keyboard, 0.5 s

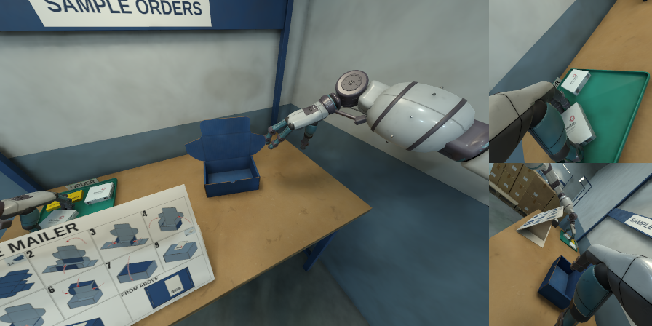R 160 339 510, -25 96 16, -95 -21 -21, 119, tips 21 -14 152, 30 124 155, 6 131 154. L -693 545 325, -14 99 0, -2 0 -100, 80, tips 21 -8 153, 30 -108 155, 6 -108 154. Base. Head 3 40. Camera 571, 0 64 77, 100 0 0

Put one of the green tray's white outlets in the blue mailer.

L> d5 r70 w1 e1 x15
